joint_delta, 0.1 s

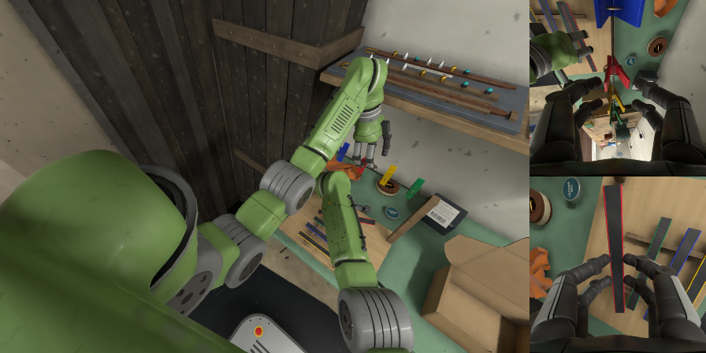R joints -38 12 60 22 122 104 -7, 583 49 103, 36 -26 -90, -92 -26 -29, 17, tips 18 -17 147, 18 15 146, -18 16 147, -18 -16 147. L joints -4 35 52 39 144 148 -51, 660 62 335, 15 -38 -91, 98 -8 19, 45, tips 18 31 147, 18 -31 147, -18 -31 147, -18 31 147. Torso joints 744. Base. Camera 103 42 787, 51 40 -76, 61 -79 -1

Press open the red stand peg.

R500500500500500500500485t500502500i500495498m500494498r500506498 L501496503501499501498501t500500500i500500499m500500499r500500499 B500500500
